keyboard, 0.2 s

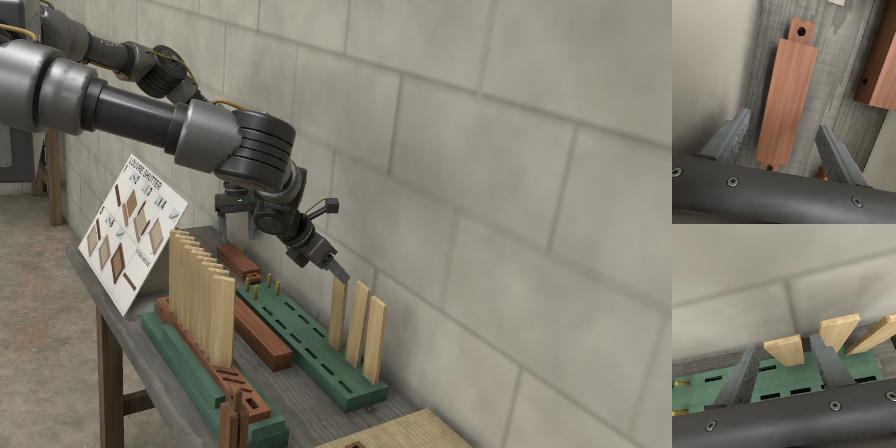R 53 569 1235, 59 71 38, 54 0 -84, 56. L -199 703 1684, 9 98 -15, -84 -1 -54, 72. Base. Camera 790, 4 35 93, 100 -10 0

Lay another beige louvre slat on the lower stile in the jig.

R> d6 f10 w4 l1
